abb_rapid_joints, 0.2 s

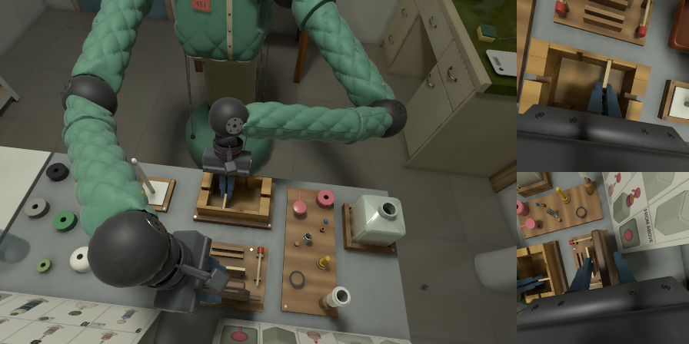R joints 81 2 -51 51 -105 95 -44, 1006 131 957, 2 42 -91, 100 -4 0, 40. L joints 66 39 -63 117 -126 98 64, 766 114 836, 43 -1 -90, -3 -100 0, 5. Torso joints 495. Base. Camera 1087 185 1485, -52 1 -86, -7 100 5
T_ROB_R: MoveAbsJ [81.1,1.9,-50.9,51.4,-105.2,94.8,-44.2], vmax, fine, tool0;
T_ROB_R: g_MoveTo 39.7;
T_ROB_L: MoveAbsJ [66.3,38.7,-62.9,116.7,-126.2,98.3,64.0], vmax, fine, tool0;
T_ROB_L: g_MoveTo 5.3;
Set_torso [494.6];
Set_base [0.0,0.0,0.0];

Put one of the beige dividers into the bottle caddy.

T_ROB_R: MoveAbsJ [81.1,1.9,-51.0,51.4,-105.2,94.9,-44.1], vmax, fine, tool0;
T_ROB_R: g_MoveTo 0.0;
T_ROB_L: MoveAbsJ [66.2,38.7,-62.6,116.5,-125.6,98.2,63.9], vmax, fine, tool0;
T_ROB_L: g_MoveTo 28.3;
